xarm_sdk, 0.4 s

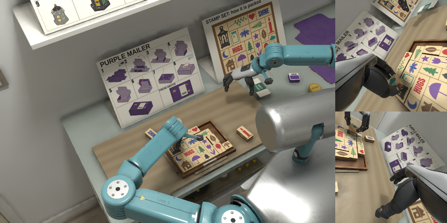R 534 -239 136, 0 0 -100, 82 57 0, 84, tips 15 -3 124, 21 96 125, 4 96 125. L 518 90 97, 0 1 -100, -84 54 1, 27, tips 15 -24 124, 21 -66 125, 4 -66 126. Base. Camera -128 547 1182, 55 -36 -76, -60 -80 -5
right.set_servo_cartesian([534.5, -239.5, 136.1, -179.9, 0.1, 124.9])
right.set_gripper_position(739)
right.move_thumb(15.4, -2.7, 124.1)
right.move_index(21.2, 95.7, 125.4)
right.move_middle(4.2, 96.1, 125.2)
left.set_servo_cartesian([517.5, 89.6, 96.7, 179.6, 0.3, -122.6])
left.set_gripper_position(236)
left.move_thumb(15.5, -24.4, 124.4)
left.move_index(21.1, -66.1, 125.4)
left.move_middle(3.6, -65.9, 125.6)
base.move(0.0, 0.0, 0.0)

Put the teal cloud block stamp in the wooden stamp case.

right.set_servo_cartesian([534.7, -239.6, 136.0, -179.9, 0.0, 124.9])
right.set_gripper_position(741)
right.move_thumb(15.2, -2.7, 124.0)
right.move_index(21.2, 95.8, 125.4)
right.move_middle(4.2, 96.2, 125.2)
left.set_servo_cartesian([479.8, -16.5, 95.9, 179.7, 0.1, -106.4])
left.set_gripper_position(103)
left.move_thumb(16.4, -35.0, 122.3)
left.move_index(20.8, -59.0, 123.5)
left.move_middle(3.8, -61.6, 124.3)
